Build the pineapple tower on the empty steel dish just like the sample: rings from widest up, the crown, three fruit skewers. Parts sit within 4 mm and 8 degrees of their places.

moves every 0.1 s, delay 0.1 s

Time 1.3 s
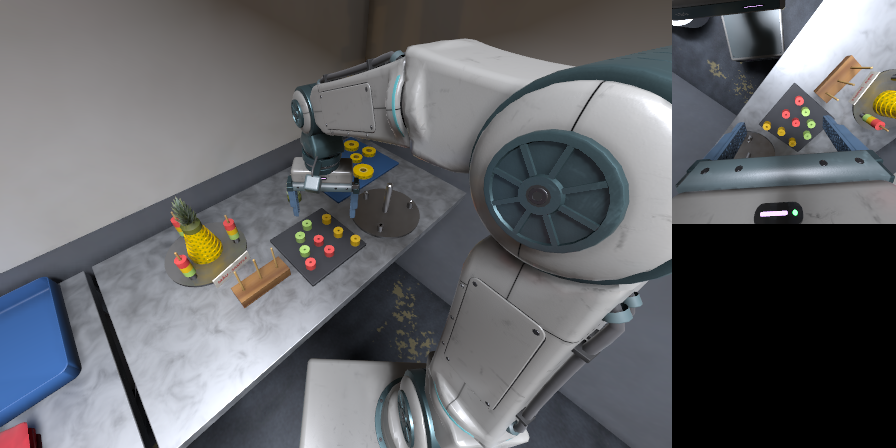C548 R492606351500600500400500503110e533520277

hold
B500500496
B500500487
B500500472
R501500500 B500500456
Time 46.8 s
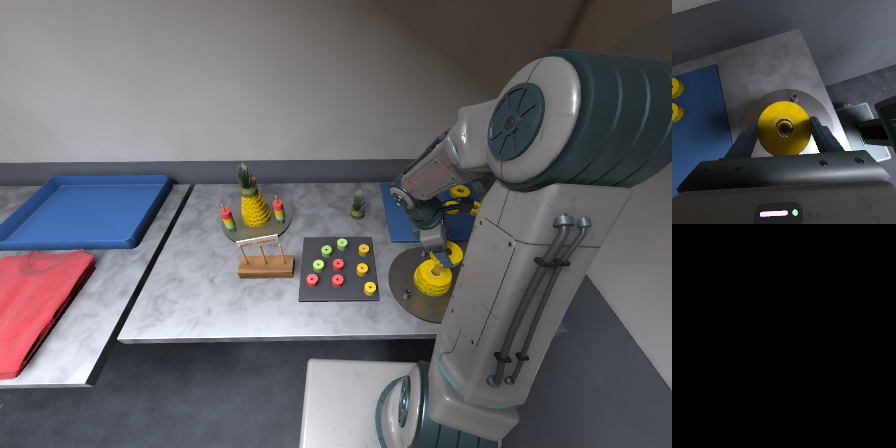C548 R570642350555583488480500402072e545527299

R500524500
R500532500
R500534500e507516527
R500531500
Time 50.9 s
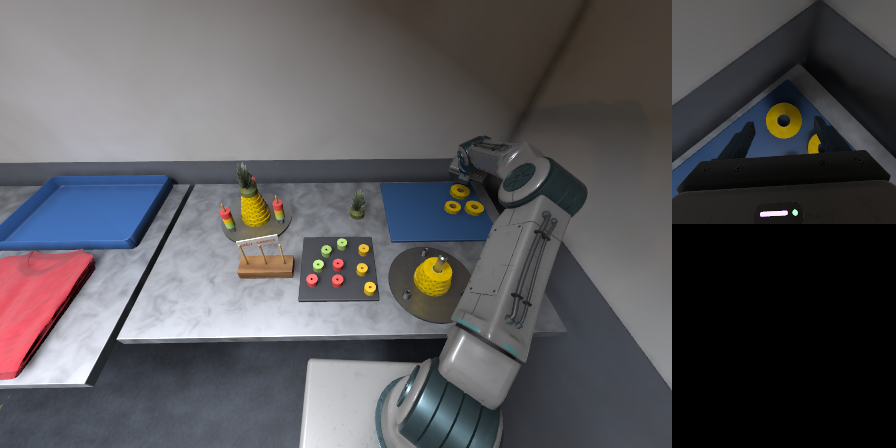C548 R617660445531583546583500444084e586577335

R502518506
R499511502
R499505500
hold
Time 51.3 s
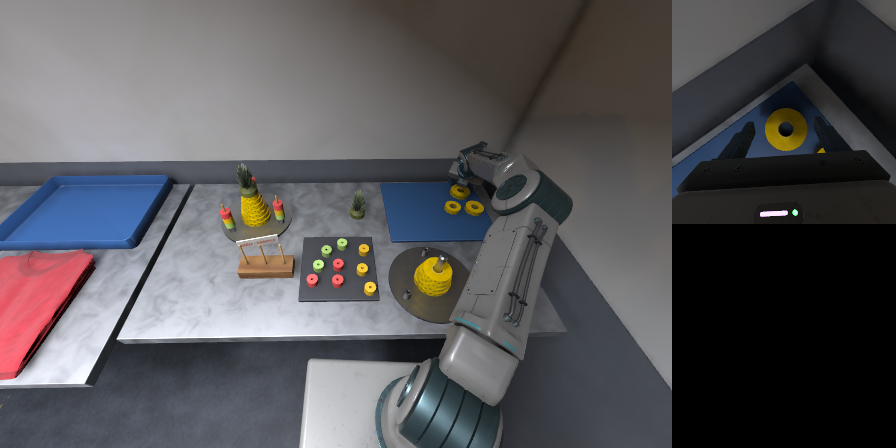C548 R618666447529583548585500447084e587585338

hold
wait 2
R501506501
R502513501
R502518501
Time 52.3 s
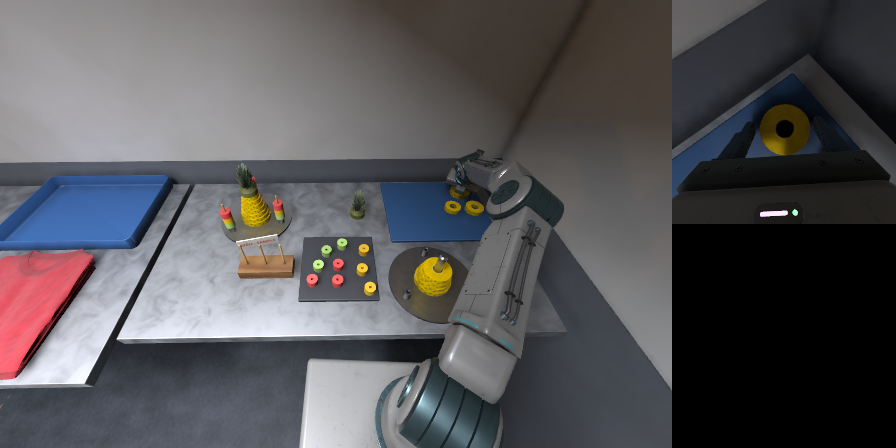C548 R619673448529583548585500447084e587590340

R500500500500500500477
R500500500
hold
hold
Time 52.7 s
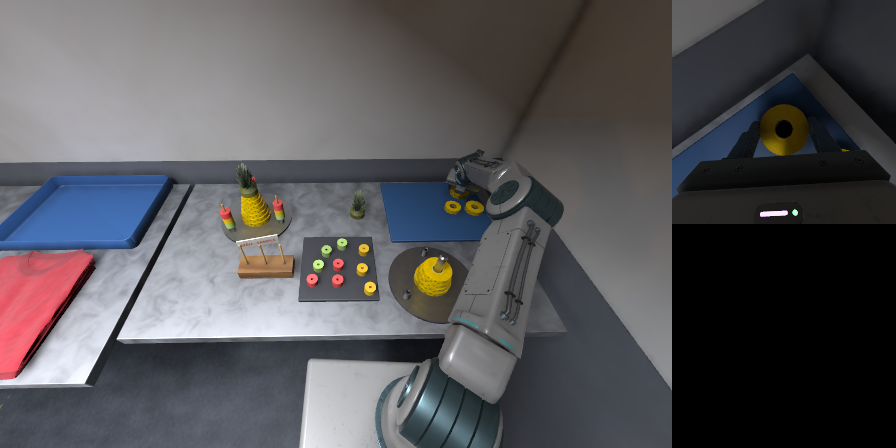C548 R619674448529583548585500447067e587590340

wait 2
R500493499500500500490
R498486497500501500500
R493479486500505500500e497472491
R486478473500510500500e490457488
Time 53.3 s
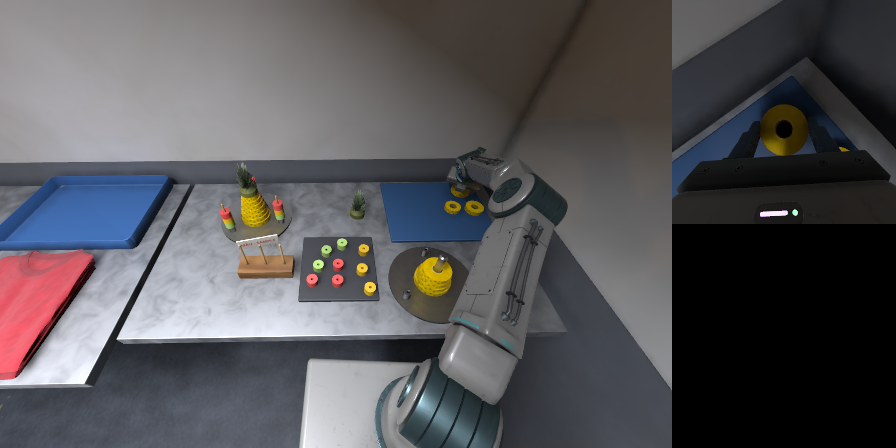C548 R618670447530583547584500446066e587588339

R481477460500514500500
R477479452499517500500
R475481448499519500500
R475481448499519500500
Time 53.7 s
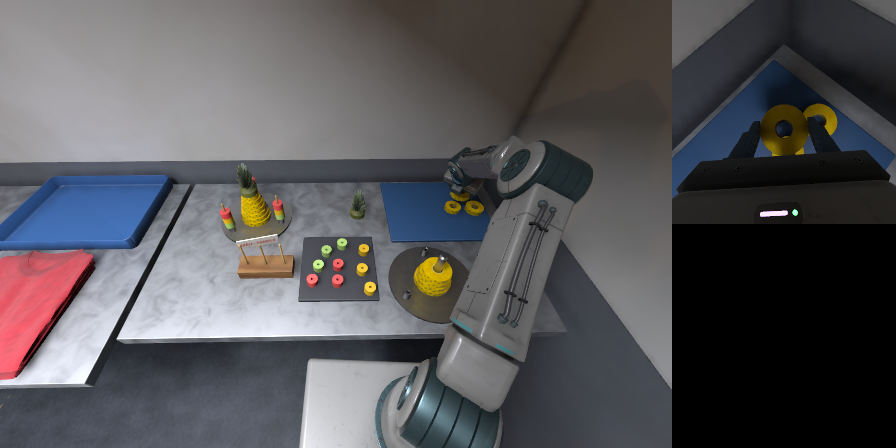C548 R610661431538583541572501431066e580568333

R475480448500519500500
R475480448499519500500
R474480448499519500500
R474481448499519500500
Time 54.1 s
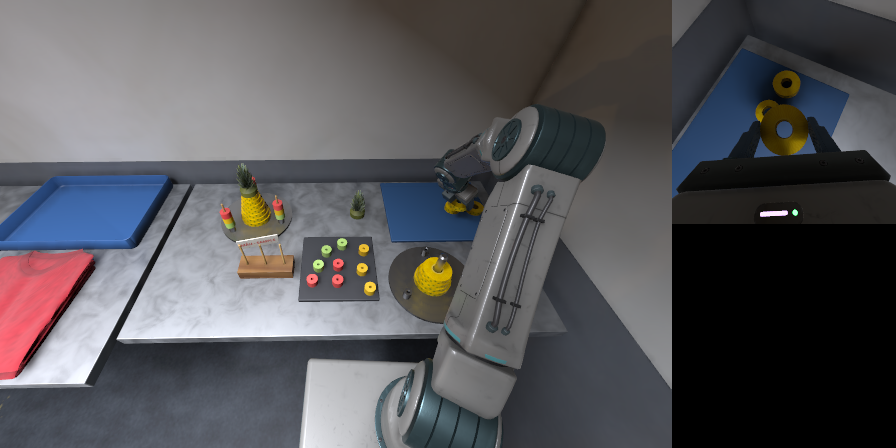C548 R600653410548583529552500415066e567550326

R474481448500519500500e479473476
R473481448499519500500
R473481448499519500500
R473481449499519500500
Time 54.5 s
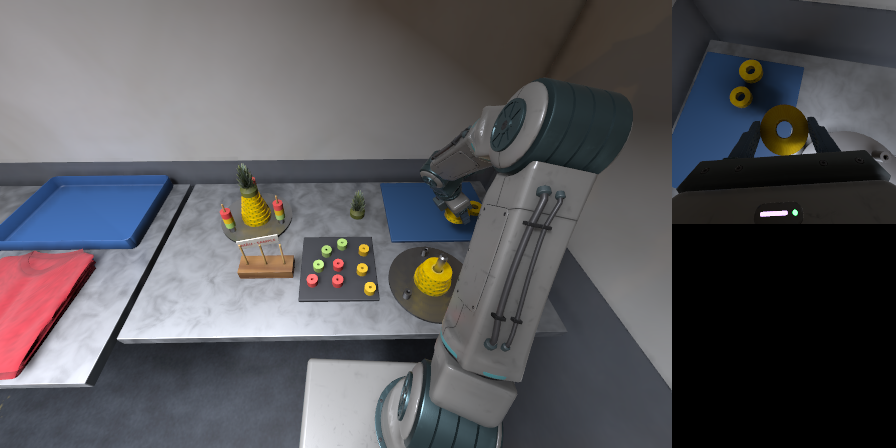C548 R590646389554583516528500404066e557538316

R473480449500519500500
R473480448500519500500
R473481448499519500500
R473483449499519501500
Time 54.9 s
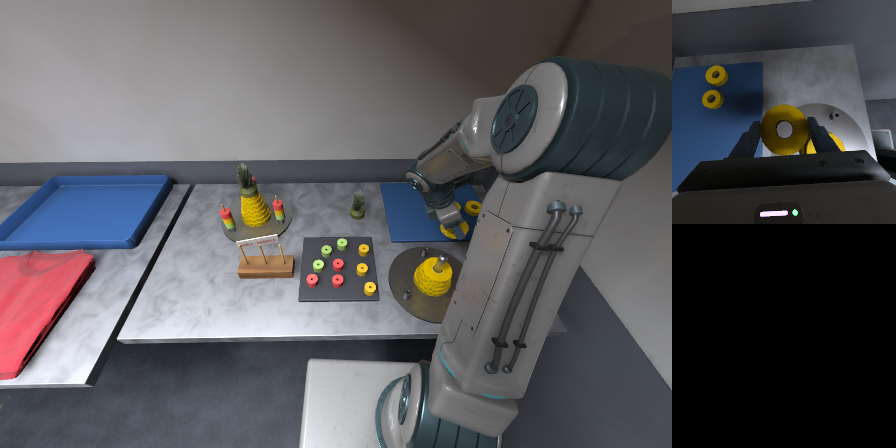C548 R578637365556583500500501400066e547528301

R477489455499517501500
R481497464499514500500
R488506479499508500500
R494512491
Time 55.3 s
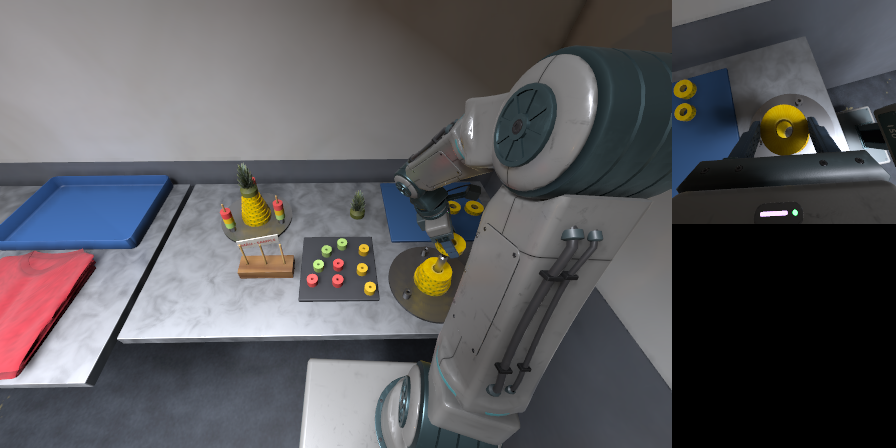C548 R571634351555583490481500402066e544525294

R499512498500501501500
R500509500
R500506500
R500505500
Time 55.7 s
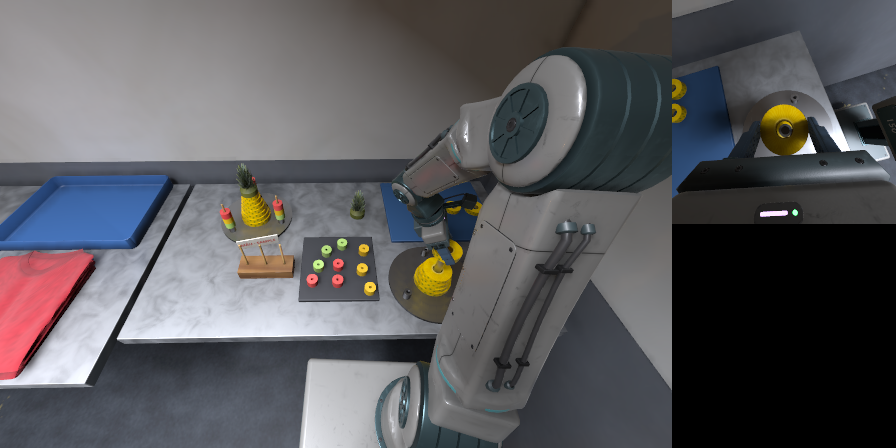C548 R570639350554583489480500402066e544525296

hold
hold
hold
R499503499
R499508499
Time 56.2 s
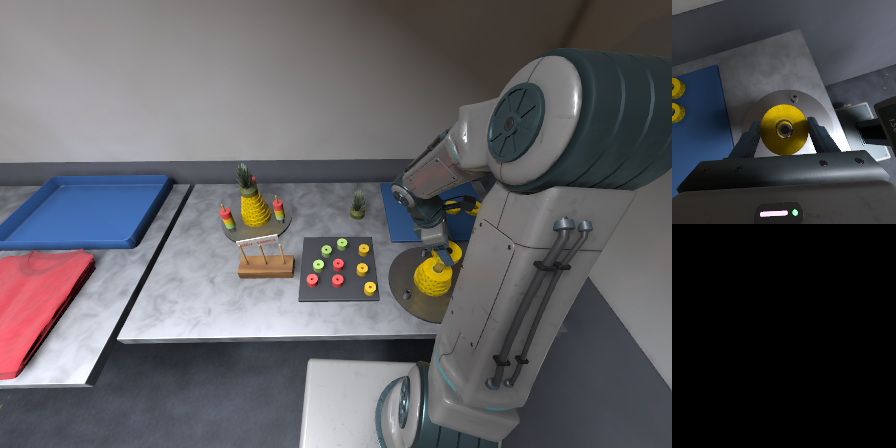C548 R570640350554583489480500402066e544526297

R500511500
R500514500
R500520500
R500526500
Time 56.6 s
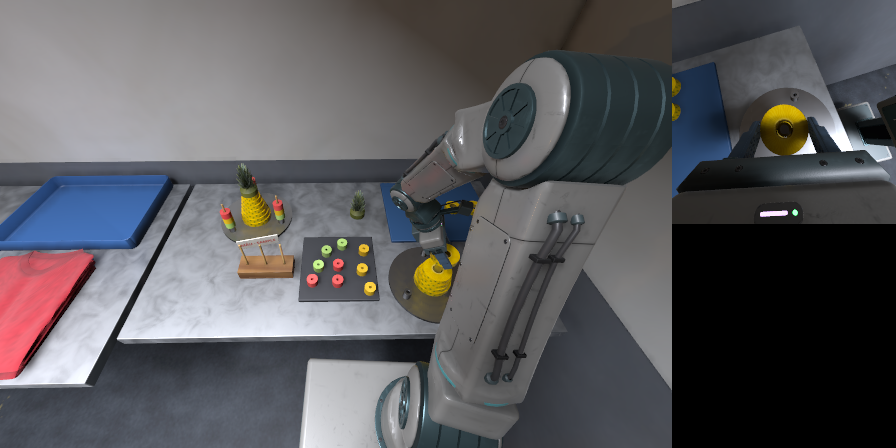C548 R570644350554583489480500402066e545527300

R500528500
R500526500
R500518500
R500511500
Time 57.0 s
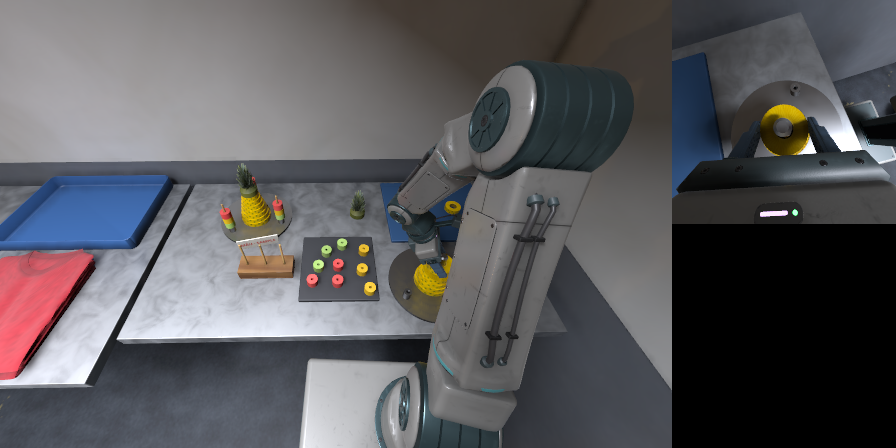C548 R570656350554583489480500402066e546532310

R500505500
hold
hold
hold
R500500500500500500515
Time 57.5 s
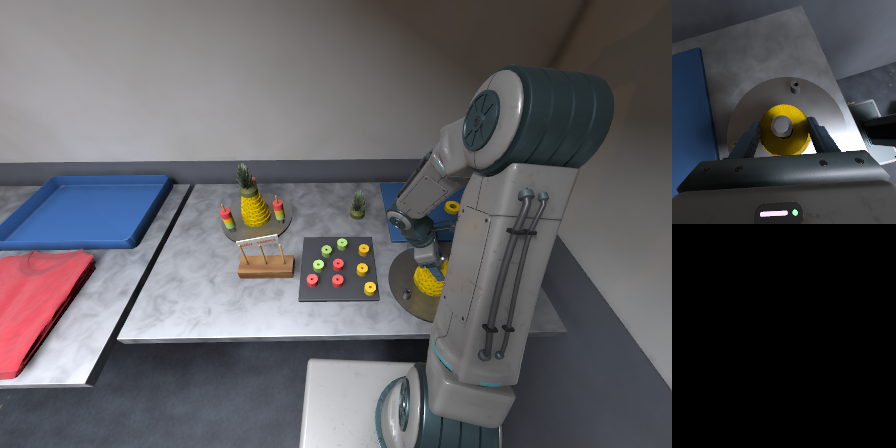C548 R570658350554583489480500402066e546533311

hold
hold
hold
R498496500
R494489501
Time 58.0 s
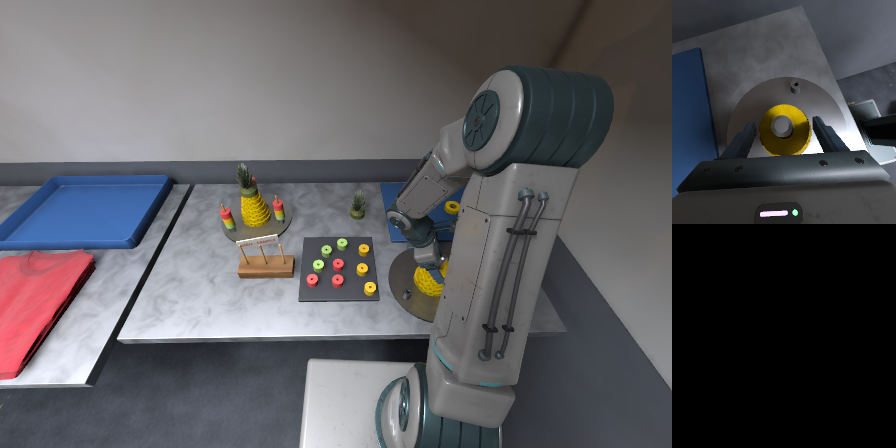C548 R570658350554583489480500402081e546533311

R493477503
R495464504
R503461508
R512466516500499500500
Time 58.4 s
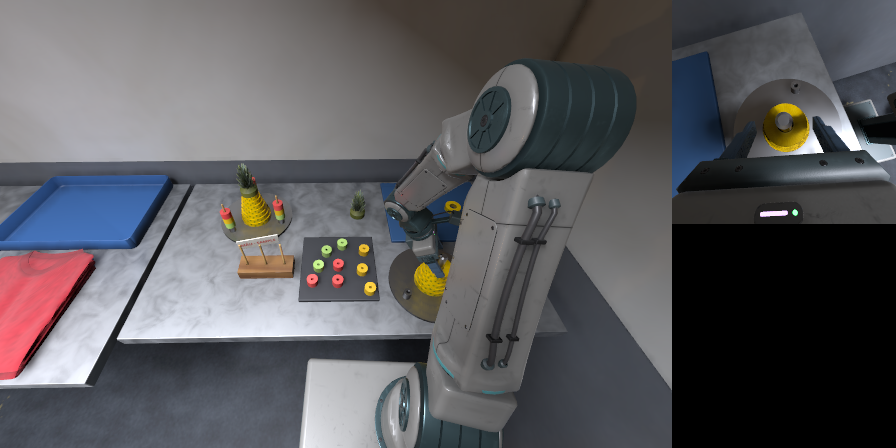C548 R568649351554583489480500402081e545529305

R521480527499498500495
R529494537499497499500
R534505542500497499500e519516527
R536510544501497500500
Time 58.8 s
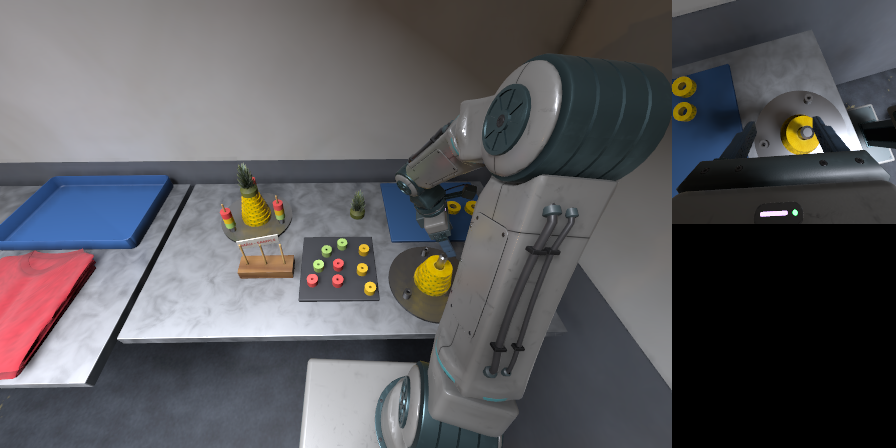C548 R575640361555583490482499402081e547529304

R536512544501497500500
R535513544500497500500
R534513544500497499500
R535513544501497499500
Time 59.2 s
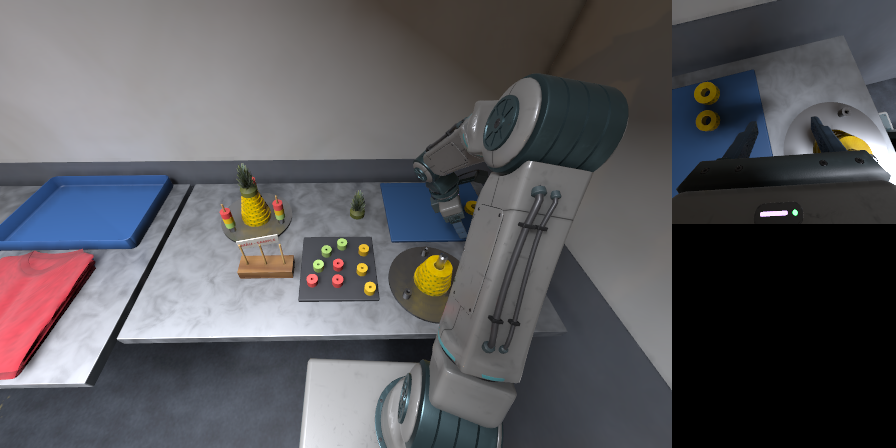C548 R589644379555583491486499401076e555538316

R535513544501496500500
R535514544501496500500
R535514544501496500500
R534514545501497499500
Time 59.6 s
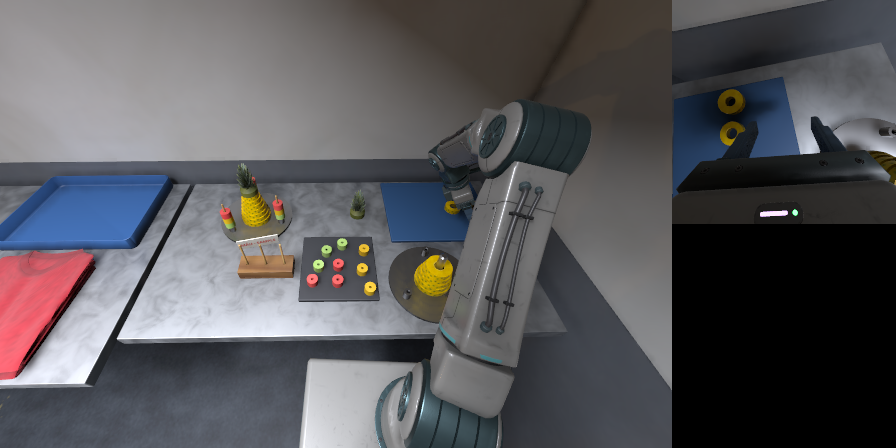C548 R603649396555583494490499400076e563550328

R534514545500497499500
R534514544500497499500
R531517539501497500500
R526522533501497500500
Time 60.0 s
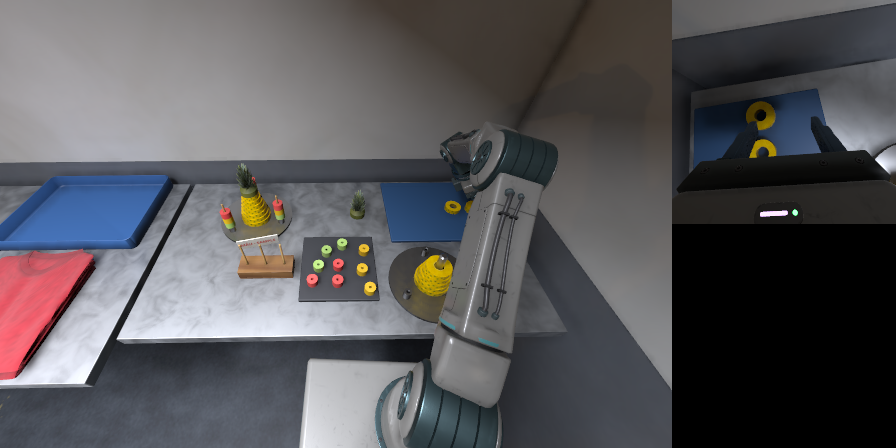C548 R617655414556583496494499400076e569567339

R517524524
R508522513
R502515505501499499500
R500509501
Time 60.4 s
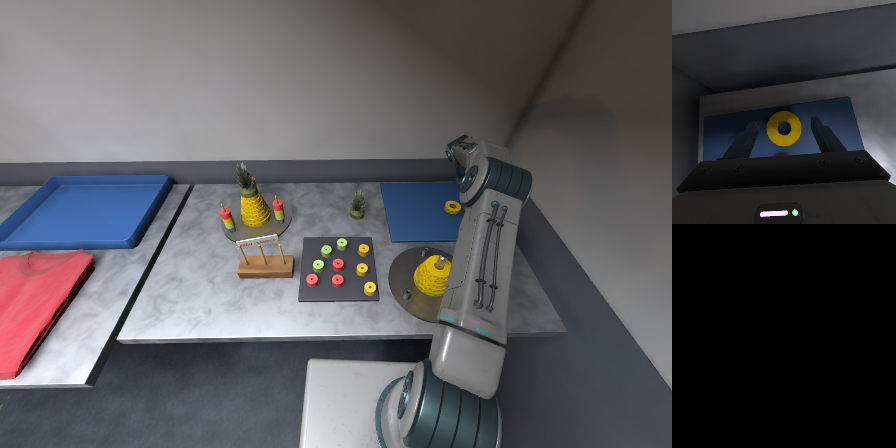C548 R625664424555583497496499400076e572583345

R500505500
R500503500
hold
hold
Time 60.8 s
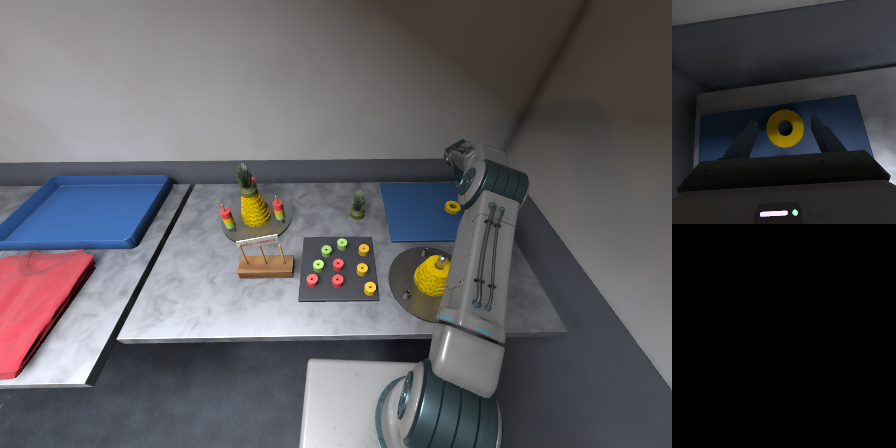C548 R625666424556583498497500400076e572584346

hold
R501506500
R502512500
R502517500
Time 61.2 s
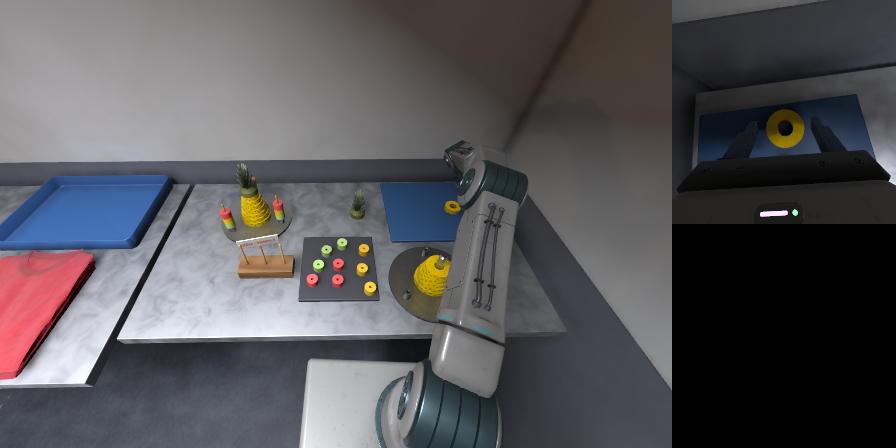C548 R625668424556583498497500400076e573585346

R501516500
R500511499
R500505500
R500501500
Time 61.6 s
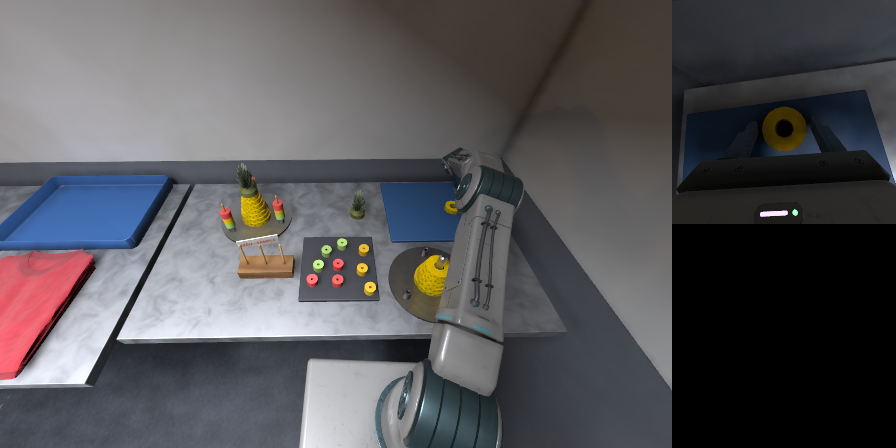C548 R625673424556583498497500400076e573588347

R500501500500500500478
hold
hold
hold
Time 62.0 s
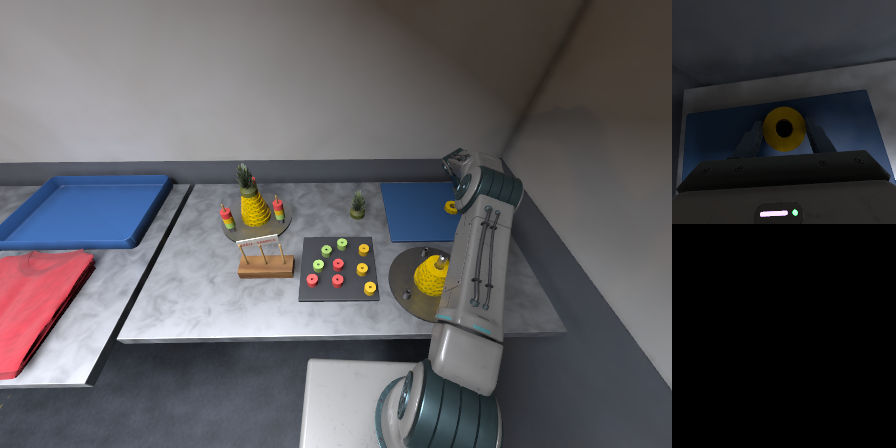C548 R625674424556583498497500400059e573589347

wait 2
R499493500500500500490
R498486497
R491479488
R483476476500502500500e497457483
R474475465500503500500
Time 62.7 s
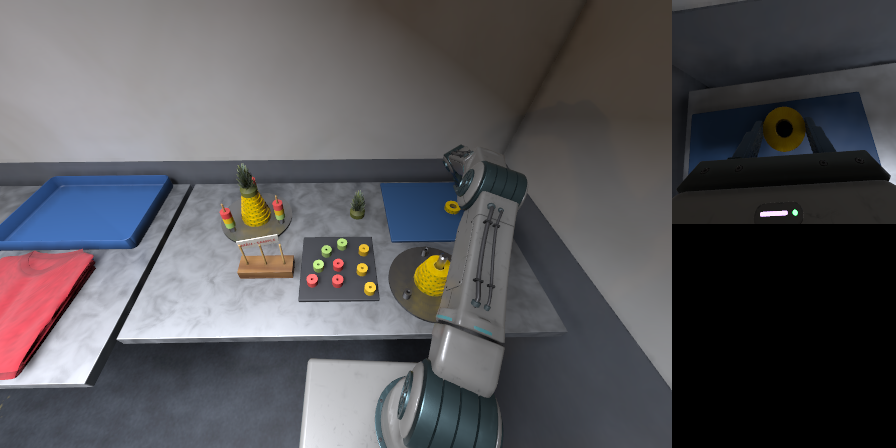C548 R624669422556583498497500400058e572583345

R469476459500503500500
R467478456499503501500
R467478455499504501500
R468478455499504500500
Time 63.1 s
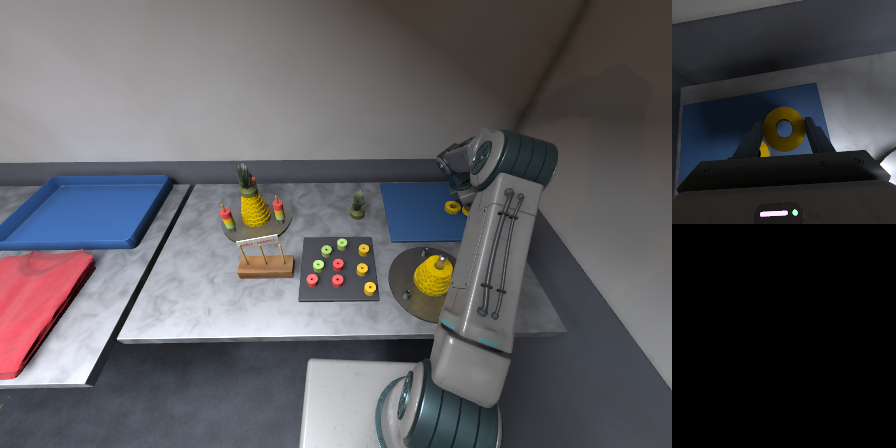C548 R613660407556583497494501400058e568562336

R467478456499504500500
R466478456
R467479456500503501500
R467478456500504500500
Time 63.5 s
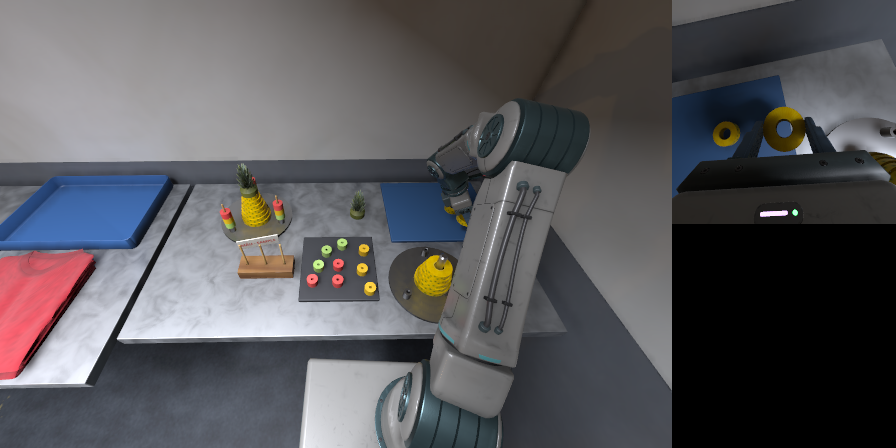C548 R599651389556583494489500401058e560546324

R467478457499504500500
R466478457499503500500
R467478456499504500500
R467478456500504500500
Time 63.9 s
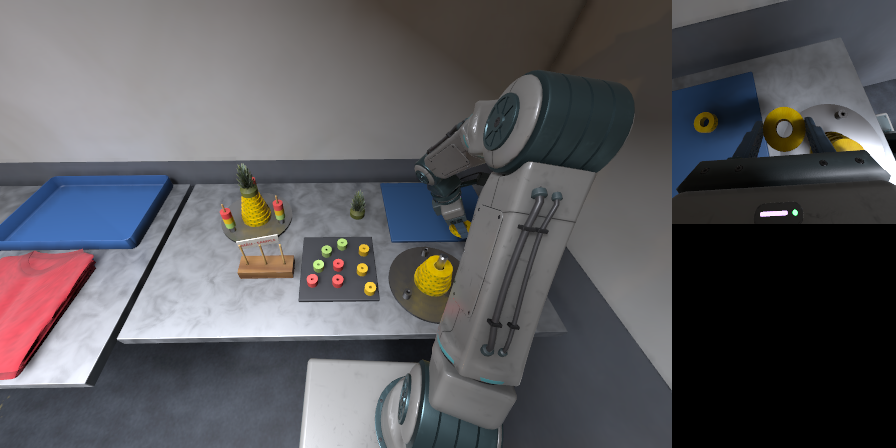C548 R586642372555583492485500401058e552534311

R468481458
R472488463499503501500
R478496470
R486505483
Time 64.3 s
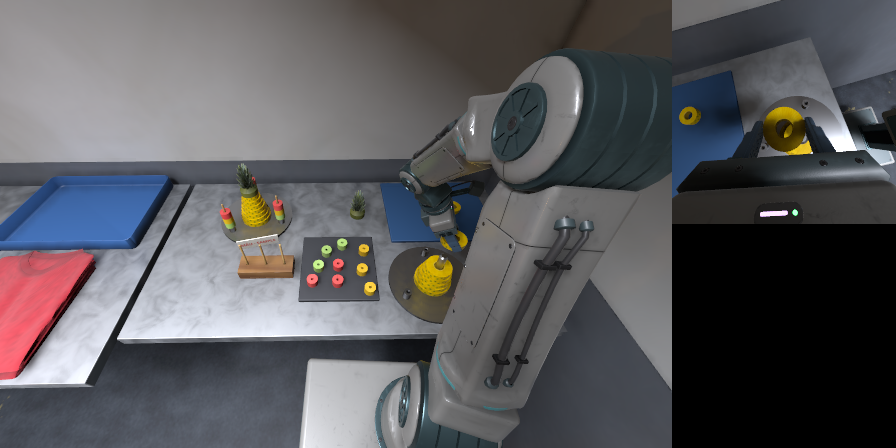C548 R573634353555583489481500402058e544525294

R493511493500501500500
R498512499
R501509501
R501506500
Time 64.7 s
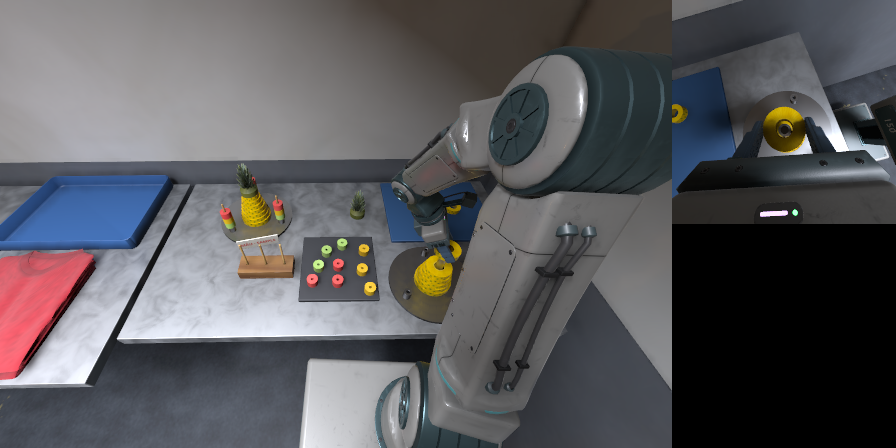C548 R570638350555583489480500402058e544525295

R500504500
hold
R500501500
hold
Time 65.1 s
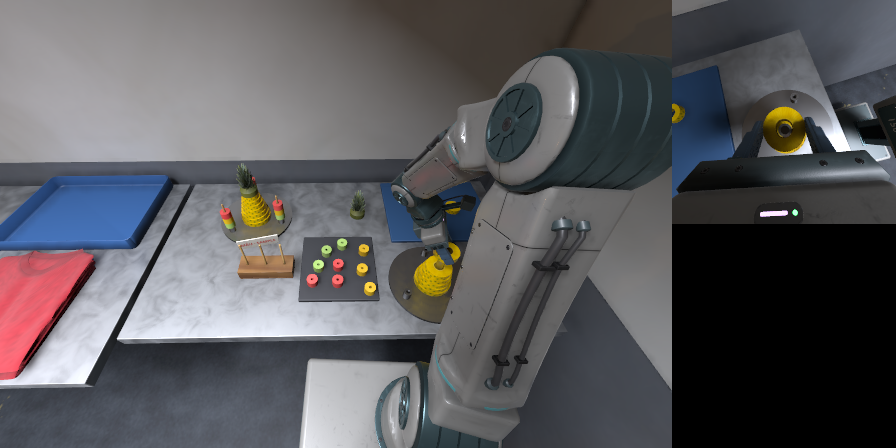C548 R570640350555583489480500402058e544526297

R500500500
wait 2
R499504500
R499509500
R500514500
R500517500
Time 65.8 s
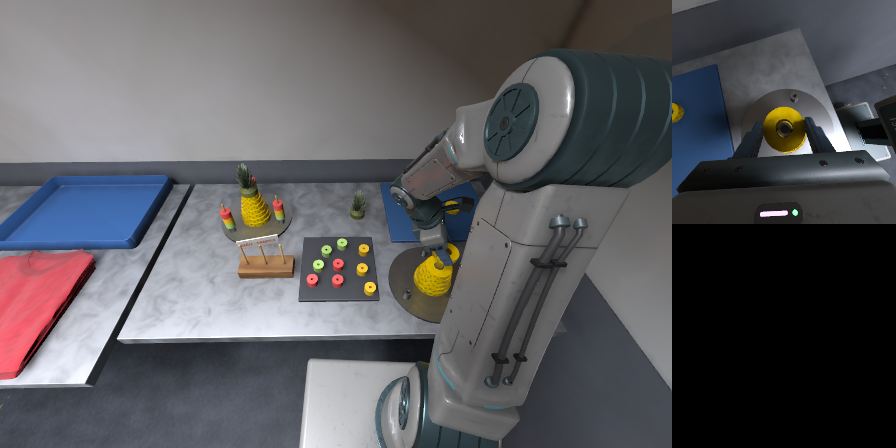C548 R570641350555583489479500402058e544526298

R500522500
R500525500e506511520
R500521500
R500514500
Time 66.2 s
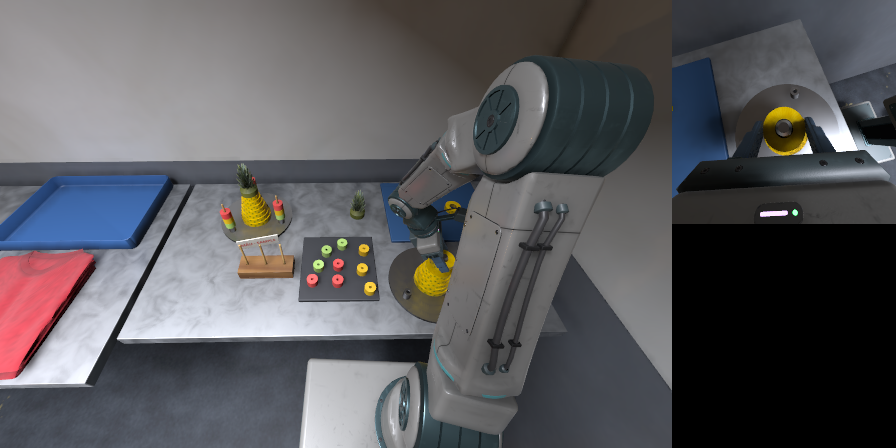C548 R570650350555583488479500402058e545530305

hold
R500502500
hold
hold
R500500500500500500515
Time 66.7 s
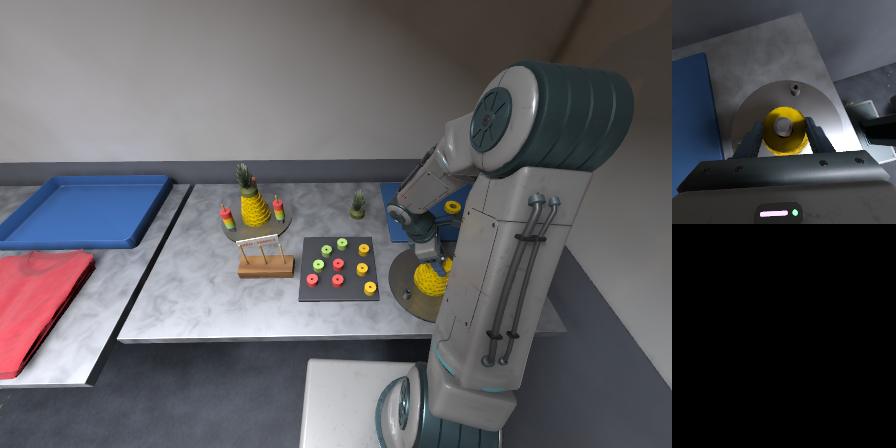C548 R570653350555583488479500402058e546531308

hold
hold
hold
R498496500
R494489501
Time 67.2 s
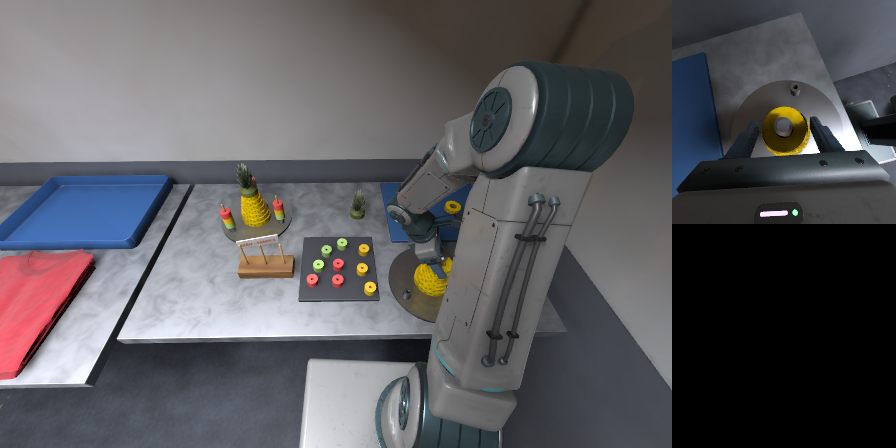C548 R570653350555583488479500402073e546531308

R493480503
R496471505
R504471513500500500495
R512478525
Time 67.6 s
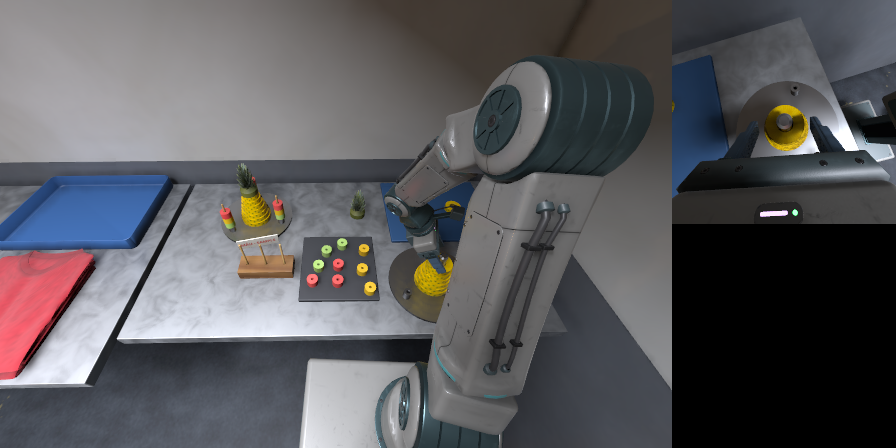C548 R568646351555583489480500402073e545528303

R520487538
R525494546
R527499550
R528502551
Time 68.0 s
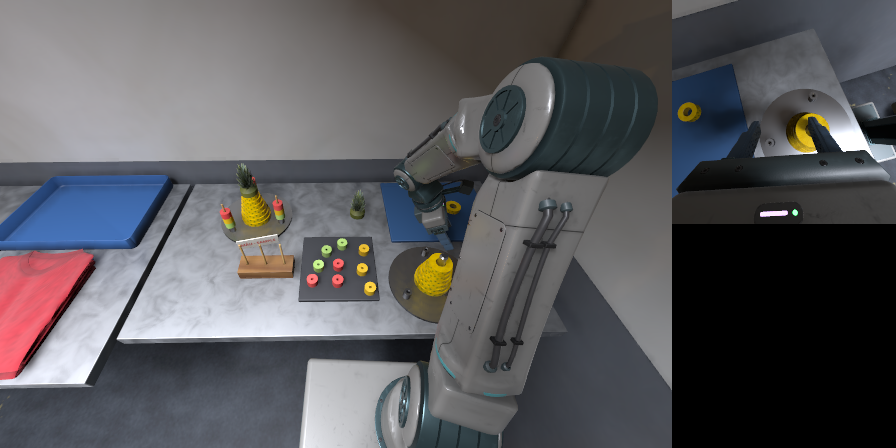C548 R574639365554583488479500402068e548531307

R527505551
R527508550
R527511550
R527514550
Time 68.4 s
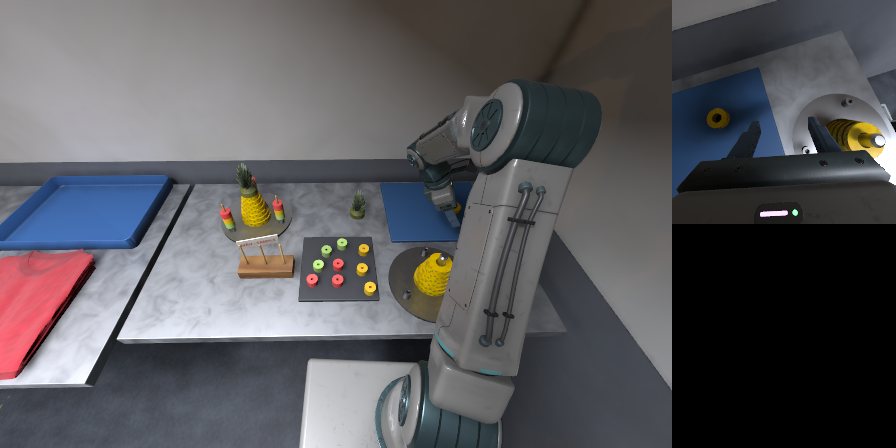C548 R585641385554583488479499402068e553541320

R526517549
R525519548
R525521547e514547533
R525523547e513553532
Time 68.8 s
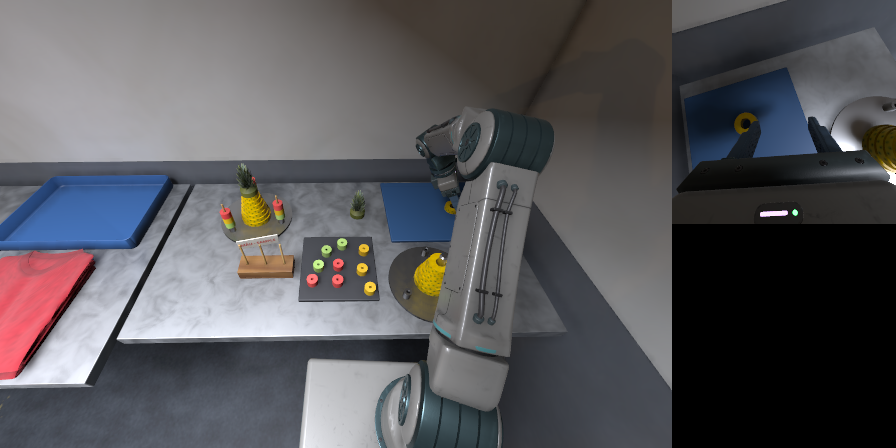C548 R596648405554583488479499402068e559556335

R523527542
R517532535
R511531524
R505525512
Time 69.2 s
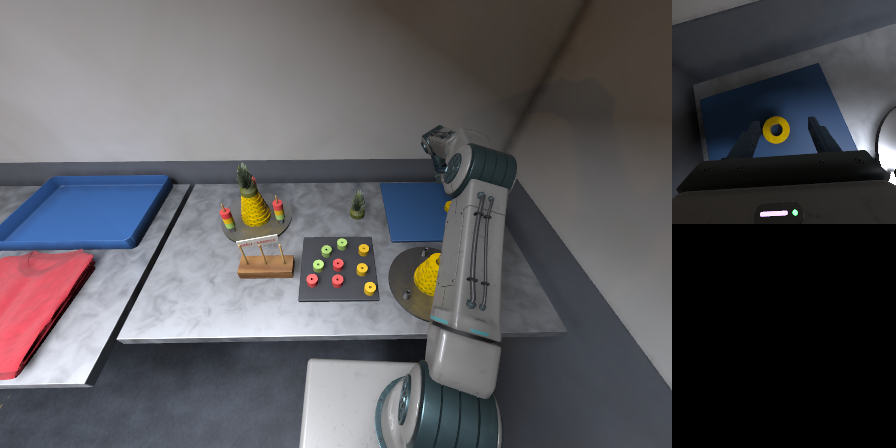C548 R605658422554583488479499402068e563578347

R502517504
R500510501
R500505500
hold
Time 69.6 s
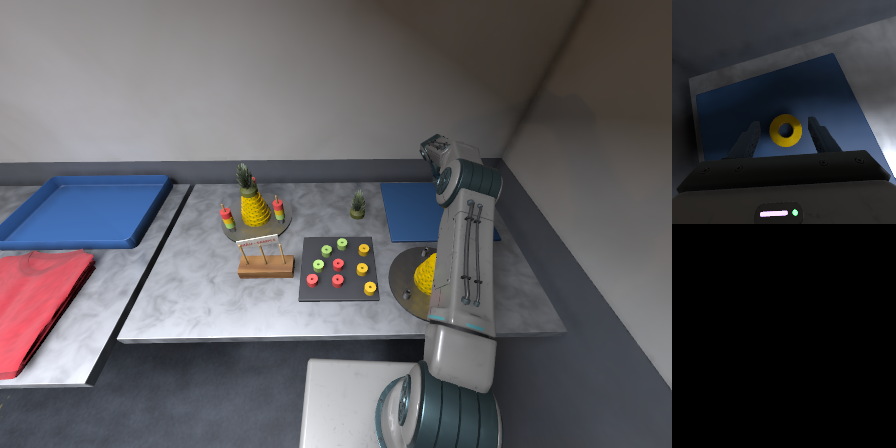C548 R606666425554583488479500402068e563586350

hold
hold
hold
R499506500
R499513499
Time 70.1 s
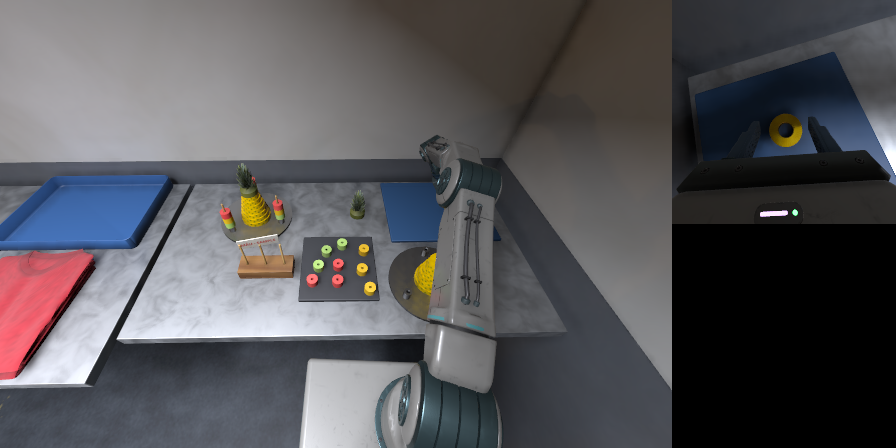C548 R606666425554583489479500402068e563586350

R500518499
R500516499
R500510500
R499505500
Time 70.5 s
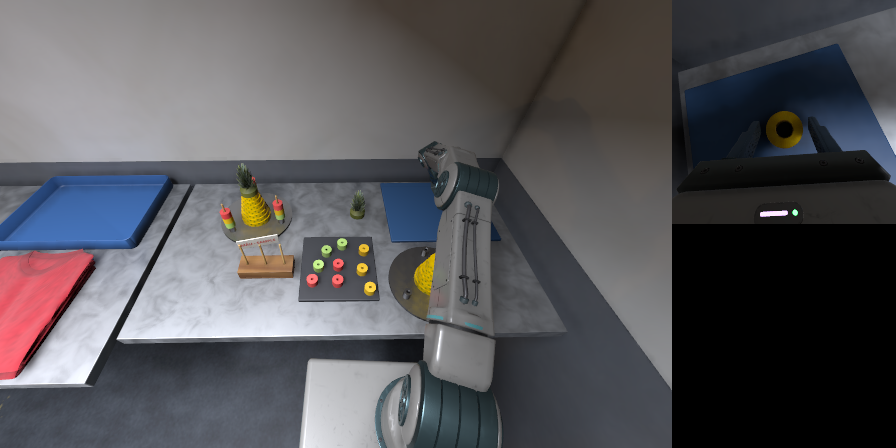C548 R606672424554583488479500402068e563589350

hold
hold
hold
R500500500500500500478
hold
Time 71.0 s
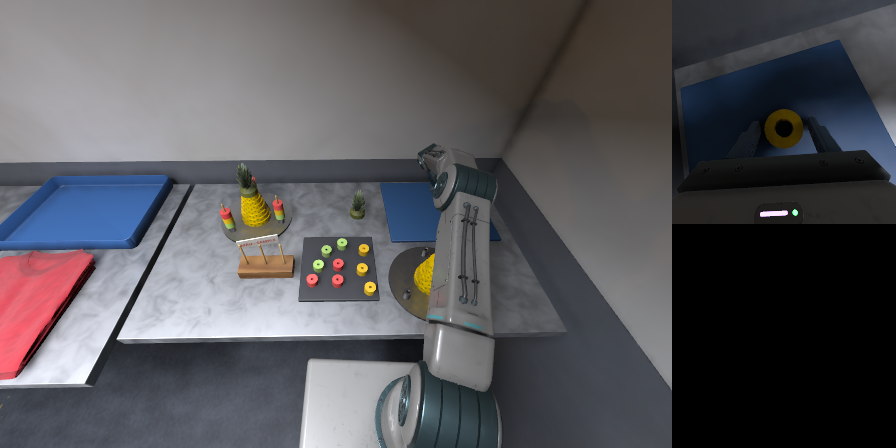C548 R606674424554583488479500402068e563590351

hold
hold
R500500500500499500492
hold
R500500500500500500500
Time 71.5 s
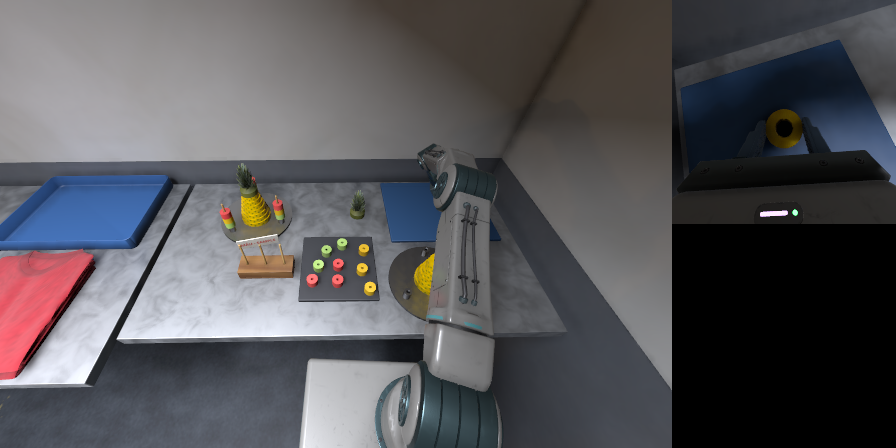C548 R606674424555583489480500402050e563590351

R500500500500501500504
hold
hold
hold
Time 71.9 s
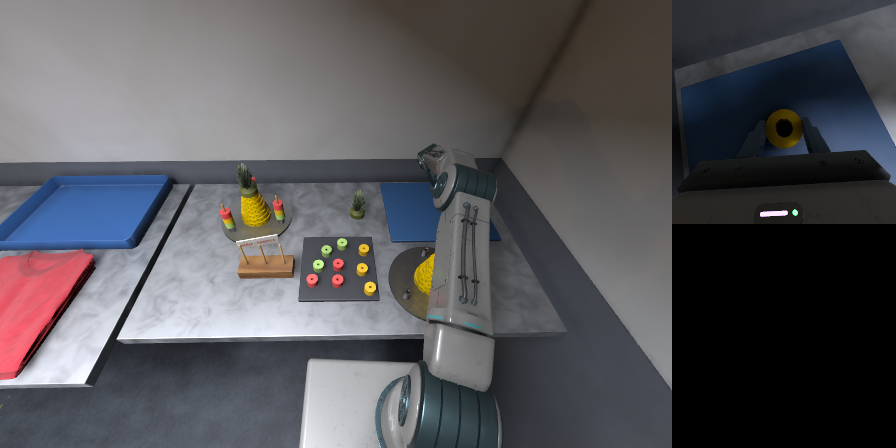C548 R606674424555583489479500402050e563590351

hold
R500493500
R499486497
R493478485
R487474471
R481472460
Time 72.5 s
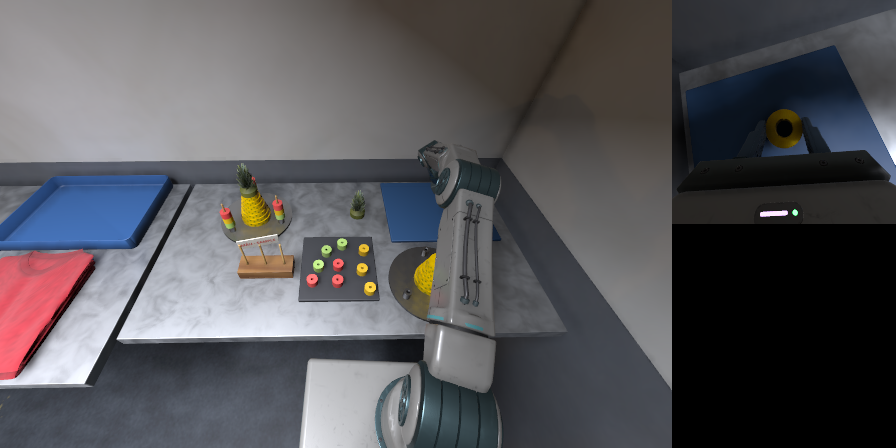C548 R605669422555583489479500402050e563584349

R478474454e495443471
R476475451
R476475450
R476475449
